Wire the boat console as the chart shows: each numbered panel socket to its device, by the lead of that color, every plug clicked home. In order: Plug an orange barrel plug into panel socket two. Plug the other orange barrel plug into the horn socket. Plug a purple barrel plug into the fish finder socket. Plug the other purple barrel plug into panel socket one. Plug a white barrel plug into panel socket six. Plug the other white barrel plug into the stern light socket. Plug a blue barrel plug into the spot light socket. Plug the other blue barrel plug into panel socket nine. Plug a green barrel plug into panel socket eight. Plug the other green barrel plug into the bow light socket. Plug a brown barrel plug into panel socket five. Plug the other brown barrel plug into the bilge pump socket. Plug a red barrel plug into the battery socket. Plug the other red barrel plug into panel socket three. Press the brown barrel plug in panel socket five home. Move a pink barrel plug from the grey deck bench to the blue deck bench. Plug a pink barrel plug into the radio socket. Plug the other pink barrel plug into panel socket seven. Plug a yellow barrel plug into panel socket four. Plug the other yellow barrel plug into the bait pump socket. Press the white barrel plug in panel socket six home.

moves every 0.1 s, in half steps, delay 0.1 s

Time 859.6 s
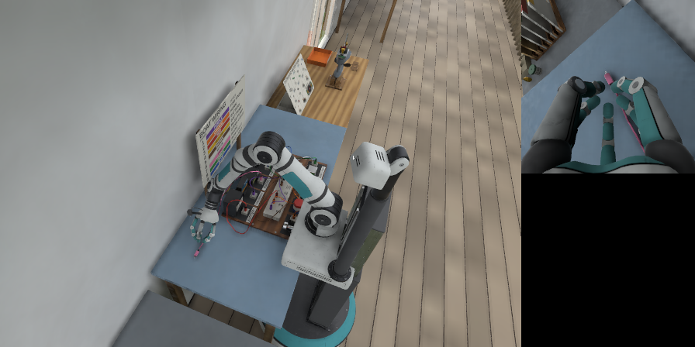C548 R446831442473569434525572565027t500478647i520493646m513517646r488518646l479494646e518703464

hold
hold
R502498502
hold
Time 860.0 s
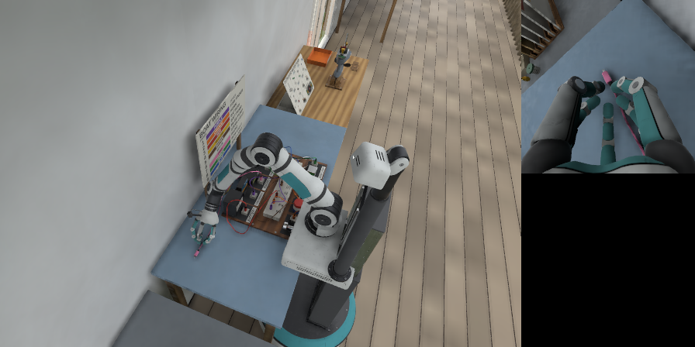C548 R446834442473570433526572565027t500478647i520493646m513517646r488518646l479494646e516705464

hold
hold
R502498502
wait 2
R495502485500496500500t500498500i502500500m501502500r499501500l498499500
R486508466500494500500
R482514457
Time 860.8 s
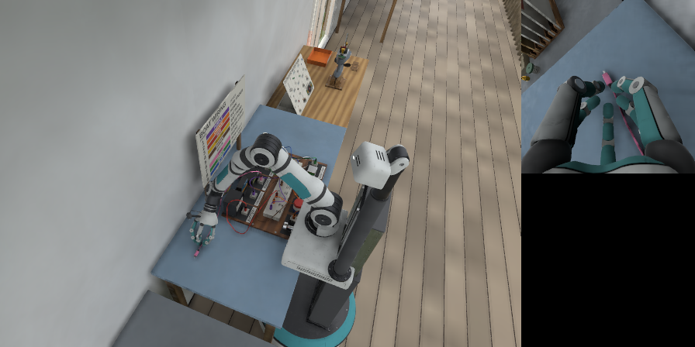C548 R445834440475570433525572565029t500477647i521493646m513518646r487518646l479493646e516706464

R485520460
R491520475
R498516490t500502500i499500500m499499500r500499500l501500500
R502512498t500506500i495501500m497496500r502496500l505501500
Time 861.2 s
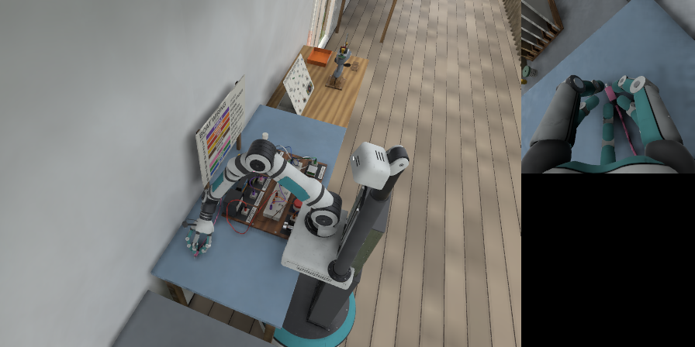C548 R442839433475570433524572565030t500477647i522493646m514519646r487518646l478493646e511709460

R502508500t500509500i492502500m495493500r505494500l508502500
Rt500506500i490503500m494493501r506493501l510503500
R502502502t500506500i495502500m497497501r503498501l505502500
Rt500505500i495502500m500502500r499502500l505502500
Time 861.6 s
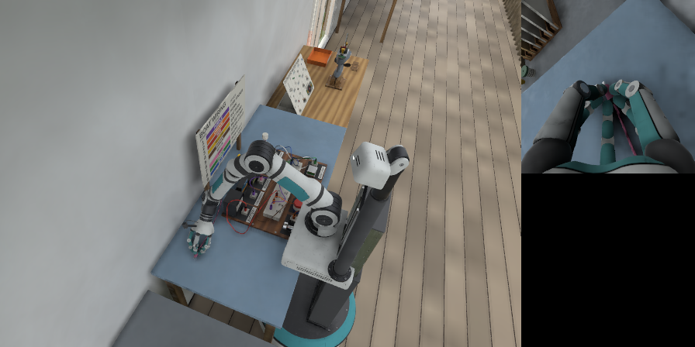C548 R442841432475570433524572565015t500485647i514495647m510512647r490512647l485495647e510711460

Rt500502499i497501498m497498498r504498498l503501498
R504498501t500504496i493502495m494494495r507494495l507502495
R505498503
Rt500500499i499500499m496497498r504498498l501500499
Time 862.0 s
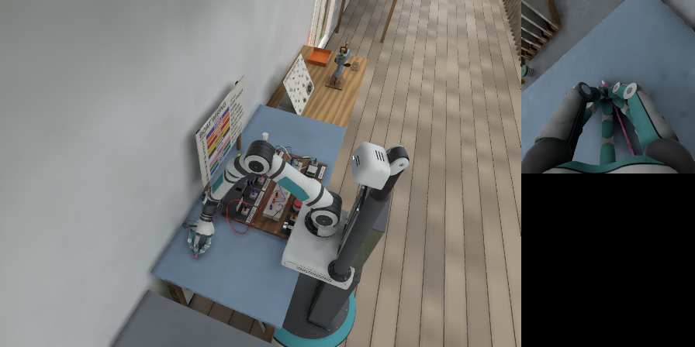C548 R442841433475570433524572565009t500489645i510497645m509510646r491510646l489497645e510711460

Rt500503499i496501498m494495497r505495497l504501498
Rt500503499i495502498
Rr506495497l505502498
hold
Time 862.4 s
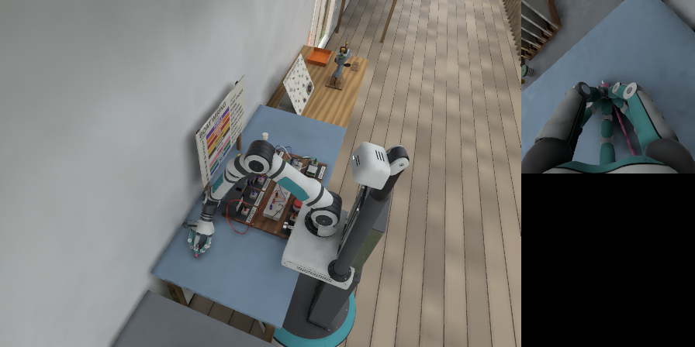C548 R442841433475570433524572565009t500489645i510496645m509509646r491509646l489496645e510711460

hold
hold
R502496502
R502492502
R502486502
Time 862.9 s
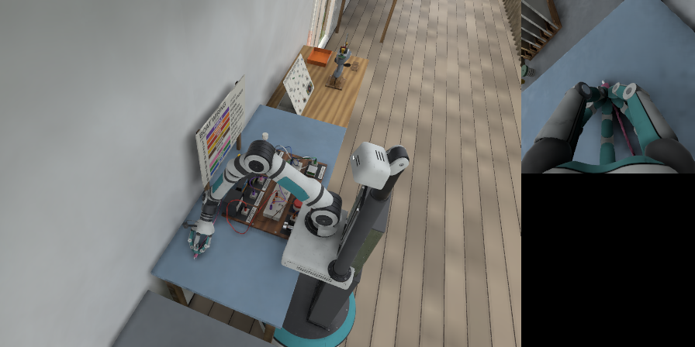C548 R442841433475570433524572565009t500489645i510496645m509509646r491509646l490496645e510711460

R502480502502496500500
R499472504517482493500
R494466509536470485500
R492466512548468485500
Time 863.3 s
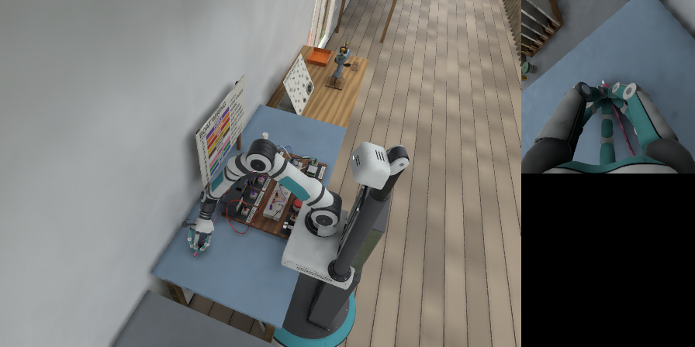C548 R442837433481574435522568570009t500489645i510496645m509509646r491509646l490496645e512708459

R496470513554468486500
R500474512559472489500
R502480510562474493500
R505486507562476497500
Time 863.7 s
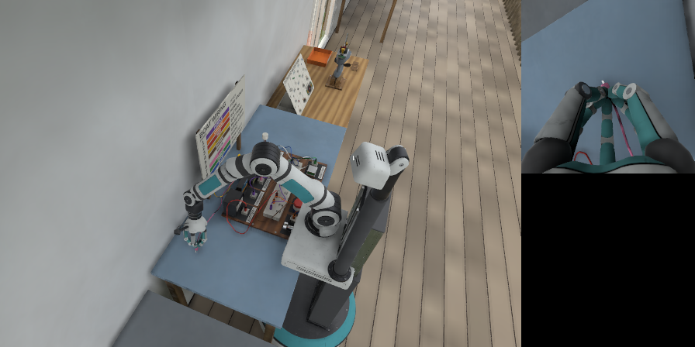C548 R442832437501594467508533594009t500489645i510496645m509509646r491509646l490496645e515702449

R507490507563476501500
R511496506562474505500
R513500504560474507500
R517506503557472512500
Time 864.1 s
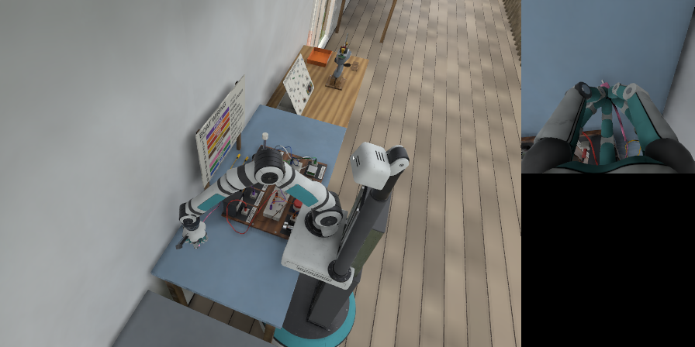C548 R444830440501598518487482598008t500489645i510496645m509509646r491509646l490496645e518700434

R517510503554468517500
R519514503548466518500
R518518501540466517500
R512512500523478512500
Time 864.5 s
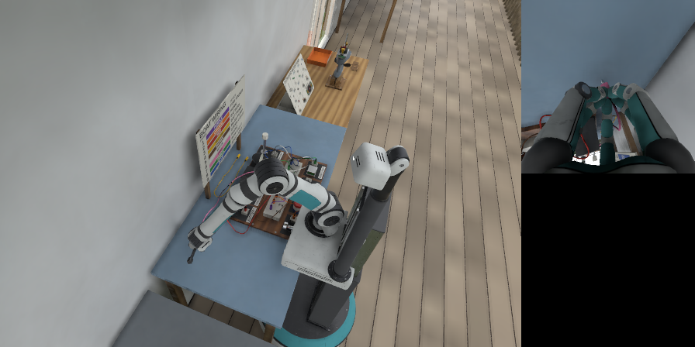C548 R446832442485586549472449582008t500489645i510496645m509509646r491509646l490496645e519700426

hold
hold
hold
hold
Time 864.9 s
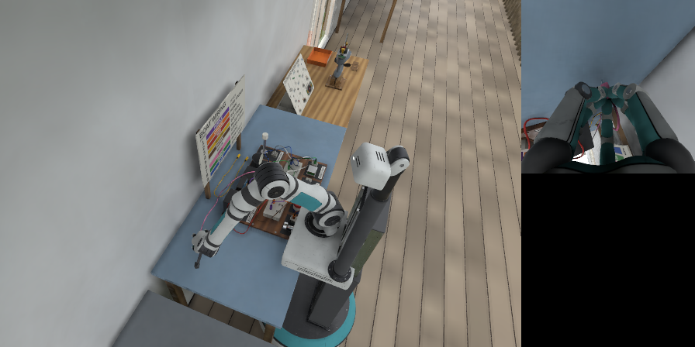C548 R447834442476580555468440573008t500489645i510496645m509509646r491509646l490496645e519700424

hold
R504498499
hold
R504498501
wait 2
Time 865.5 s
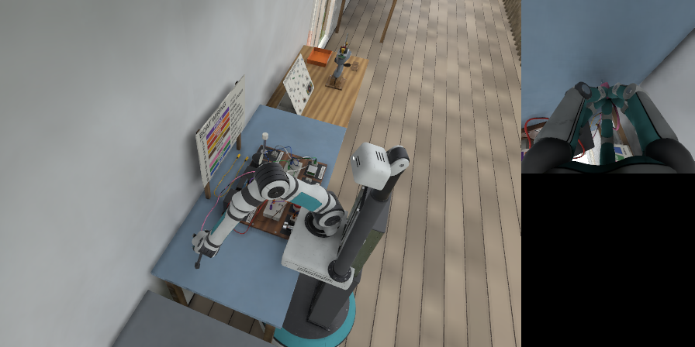C548 R447834441476580555468440573008t500489645i510496645m509509646r491509646l490496645e519700423

R505510495513500506500
R508520488524500510500
R505518485
R504508489500500502500i496502498r505496497l504502498
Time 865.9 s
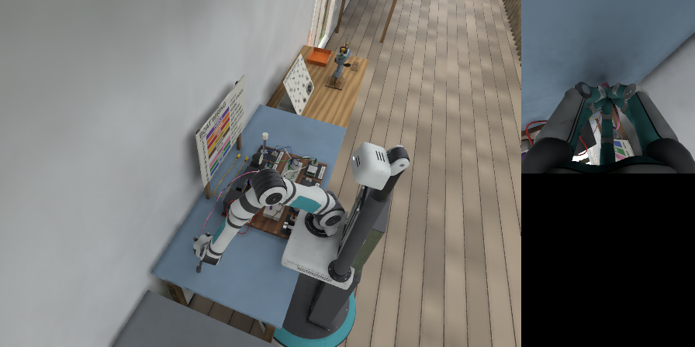C548 R448837439473573563471431566009t500489645i510497645m509509646r491509646l490496645e516705418

R507506493491500498500t500501500i498501499m496497498r504498498l502501499
R507504495482500493500t500499501i501500500m498500499r502500499l499500500
R504500499471500485500t500497501i503499501m499501500r501501500l497499501
R502496502460500481500t500497501
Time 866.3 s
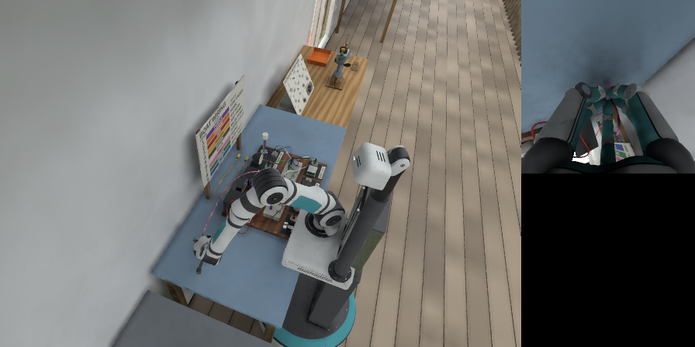C548 R449837438475579557468438572013t500488646i511497646m510512647r490512647l489497645e517703420

R501494504454500480500i502499501l498499501
R501492506452500480500m498498499
R499492508454500482500r503498498
R498492509454500482500m497498498
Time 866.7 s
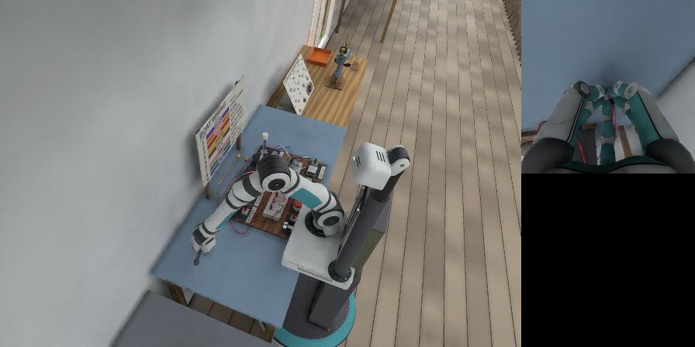C548 R449836438488595528462470587016t500486647i513496647m510513647r489512647l486496646e520698430

R498494509454500482500m496498498r504499498
R498494509454500482500r505499499
R498494509454500480500m495499499
R498496509454500482500r506499499
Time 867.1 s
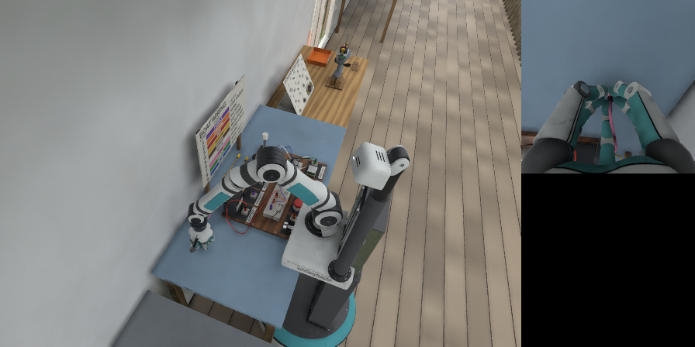C548 R449834438503600496460505592015t500485647i514496647m511511647r489511647l486496646e519698440

R497498505465500488500m494499499
R500500502480500493500m494500498r507500498
R502502502480500491500
R501502504476500490500m493500498r507501498
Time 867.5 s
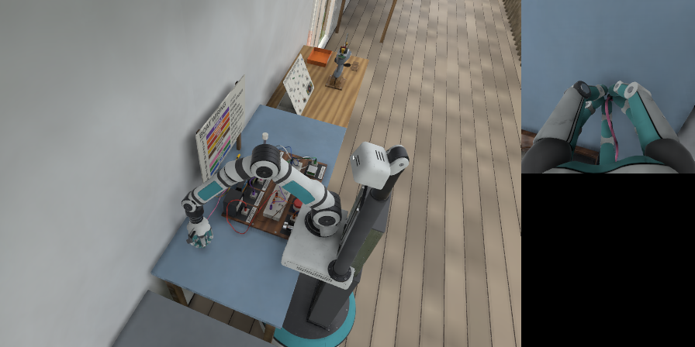C548 R448834438512596475461528588014t500485647i514496647m511511647r490511647l486496647e515703447

hold
R502500502498500500500m498500499
R502502500511500506500t500502499m501500500r501500500
R500502502518500509500r499500500
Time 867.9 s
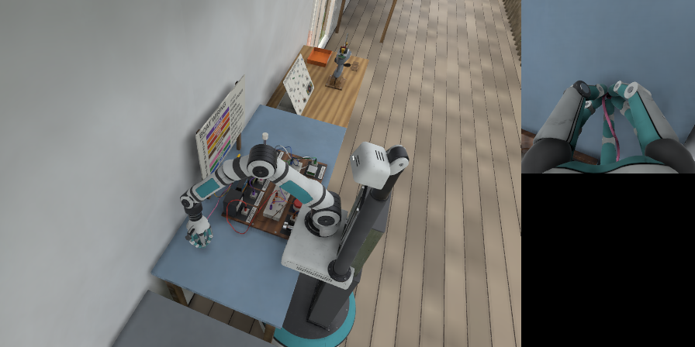C548 R448835438514594470462533586012t500484647i514496647m507512646r493512646l486496647e513705449

R501502504522500510500m501500501r498500501
R503504504522500510500t500502499
R502500502516500507500
hold
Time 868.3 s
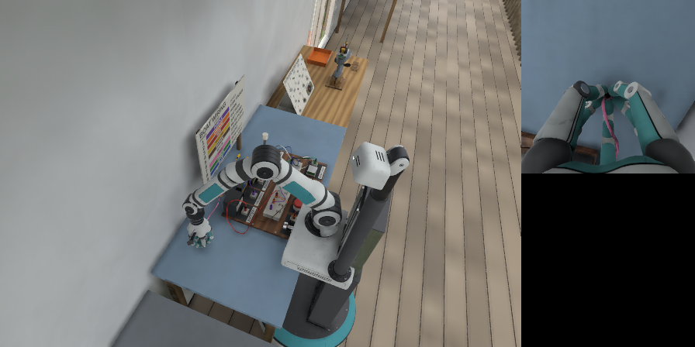C548 R448836439508598483461519590013t500486646i514496647m509512647r491512647l486496647e515702446

hold
hold
Rm500499499
Rt500503500i497501500m498497499r502497499l503501500
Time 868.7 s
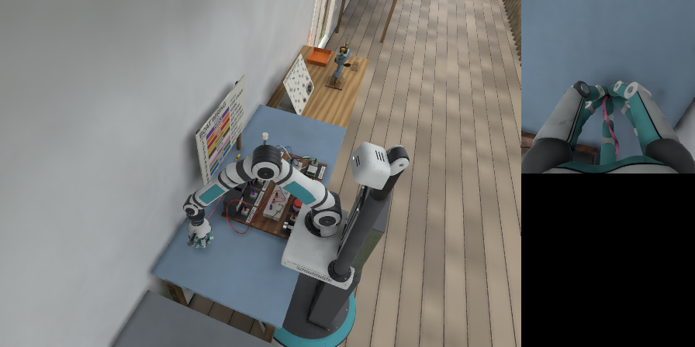C548 R448836439507598484460517590013t500486646i514496647m509512647r491512647l486496647e516702445

R500496500502500502500t500502499i496501498m497496497r503496497l504501498
R500494502507500503500t500505497i492503495m494492495r506492495l508503495
R502494502509500504500t500505497i492503495l508503495
R503496504511498506500t500503498i494502497m496495497r504495497l506502497
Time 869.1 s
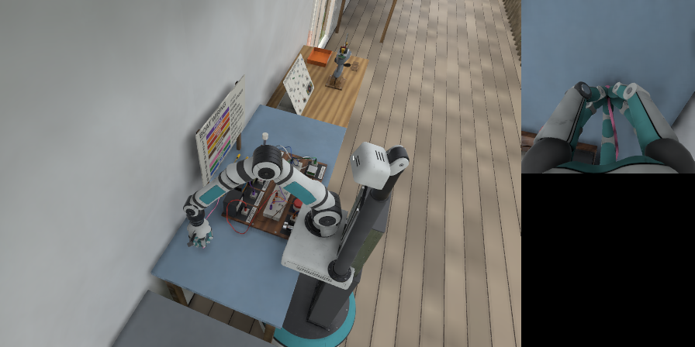C548 R448835440506599487460514591005t500489645i510497645m506508645r494508645l490497645e516701444

R499496506513498506500
R499496506513500506500t500502499
R499498506509500504500
R501498504507500503500
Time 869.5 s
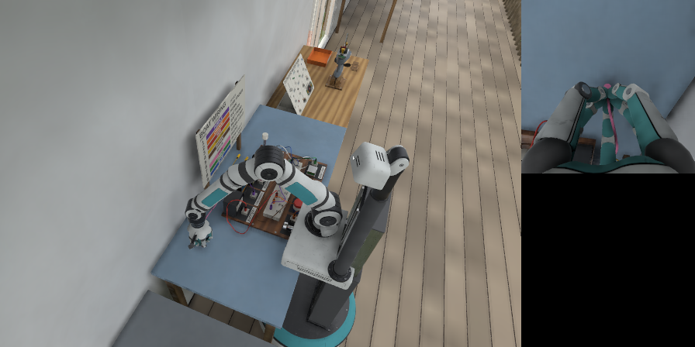C548 R447835441502600496459504591004t500489645i509497645m506508645r494508645l490497645e518699442

hold
hold
hold
hold
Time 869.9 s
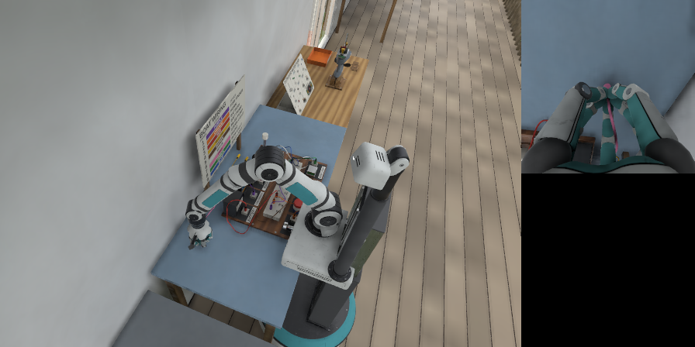C548 R447835441501600498459502591004t500490645i509497645m506508645r494508645l491497645e518699441

hold
R502496502502500502500t500503499i494502497m496495497r504495497l506502497
Rt500508496i488504493m492490493r508490493l512504493
R502496500502500502500t500511494i483505489m490486489r510486489l516505489
Rm490486489l516505489
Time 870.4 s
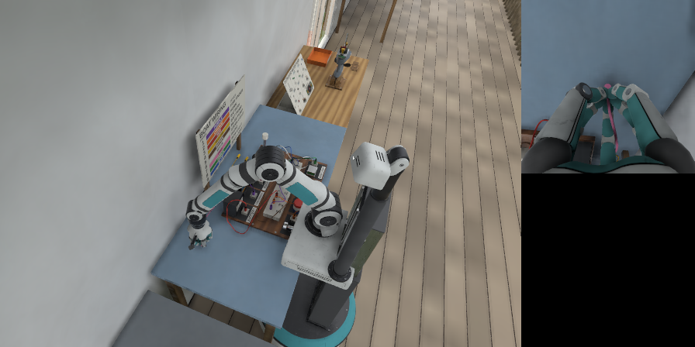C548 R447834441500600500460501591002t500490645i509497645m505507645r495507645l491497645e518699441

Rr510486489
R502496502
R502490502t500511493i483506488m490486488r511486488l517506488
R502482502
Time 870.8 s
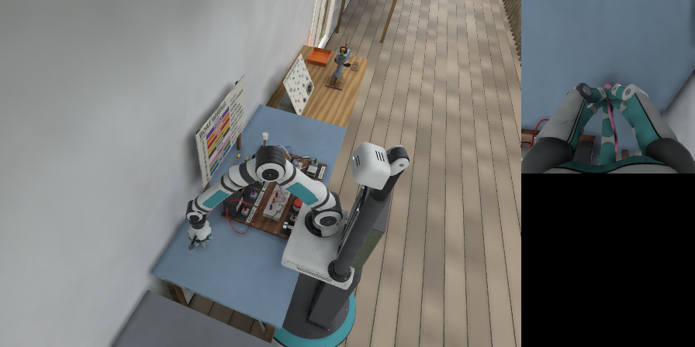C548 R447834441500600500459500591001t500491645i508497645m505507645r495507645l491497645e519698441

R504474501
R502470502
R502480502
hold
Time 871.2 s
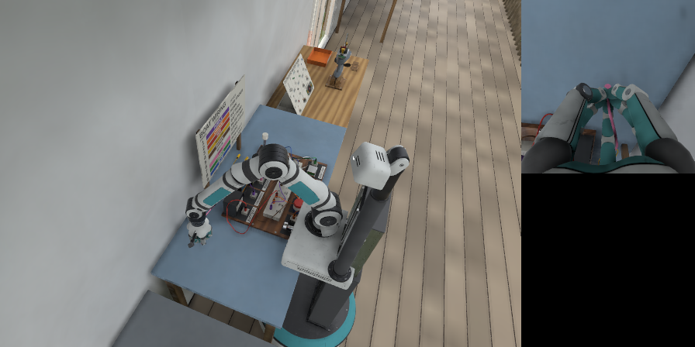C548 R447829441500600500459500591001t500491645i508497645m505507645r495507645l491497645e521696441

hold
R509472506t500514490i479507484m487482484r513482484l521507484
R517444513500498500500t500520485i471509475m482476475r518476475l529510475
R526422518500494500500t500521485i470510474m482475474r518475474l529510474
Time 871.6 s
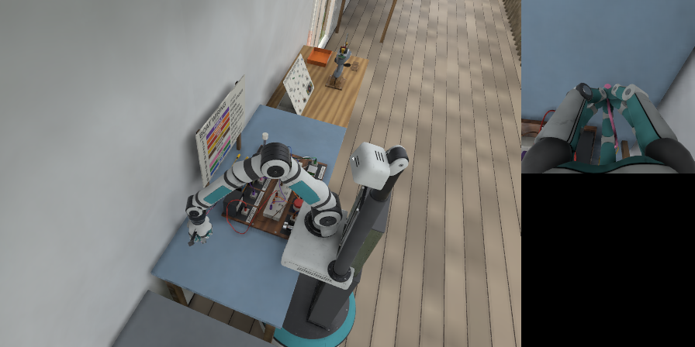C548 R448823443500600500459500591001t500491644i508497645m505507644r495507645l491497645e525693441

R533410516500492500500t500521484i470510473m481474473r519474473l530510473
R541398513500490500500t500522484i469510472m481474472r519474472l531510472
R548388509500488500500t500522483i468510471m480473471r520473471l532511471
R557388510500484498500t500523482i467511469m480472469r520472469l532511469
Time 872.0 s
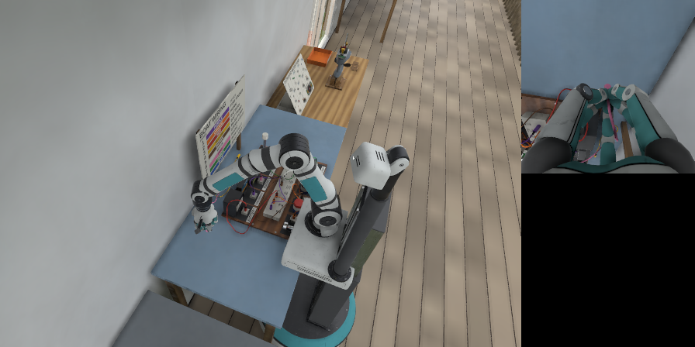C548 R457801445499600500452500588001t500492644i508497645m505507645r495507645l491497645e543683442

R568396516500482498500i467511468m479472468r521472468l533511468
R581418532500482498500t500524481i466511467m479471467r521471467l534511467
R595440550502482498500t500525480i465511466m479471466r522471466l535511466
R603460563502482498500i465511465m478470465r522470465l535512465
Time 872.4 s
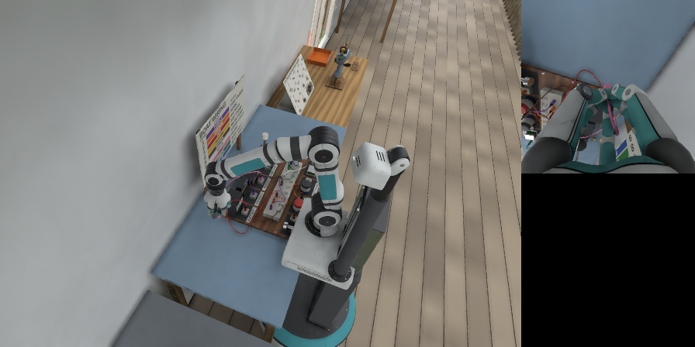C548 R471784450499600500442500581001t500492644i508497645m505507645r495507645l491497645e560677442

R604476568500482500500t500526479i464512464m478469464r522469464l536512464
R598492578500482498500t500526478i463512462m477469462r523469462l536512462
R589504587502480498500
R575514600502480498500
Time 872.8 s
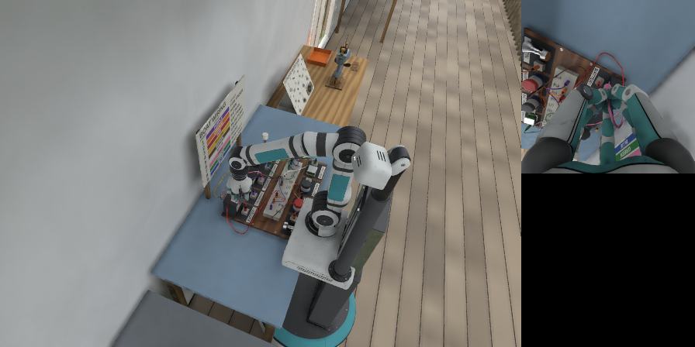C548 R495781469499600500430500571001t500492644i508497645m505507645r495507645l491497645e582675439

R565518608502482498500
R561520613502482498500
R561522613502480500500
R565522608502482500500
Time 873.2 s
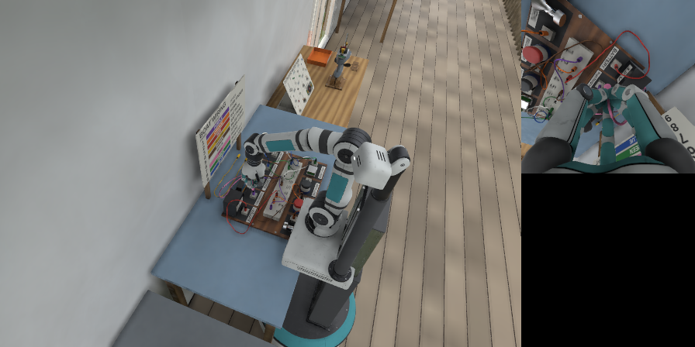C548 R507784489499600499421500562001t500492644i508497645m505507645r495507645l491497645e582675439

R570524605502482498500
R572524605502482498500
R574526604502484500500
R576528602504484499500
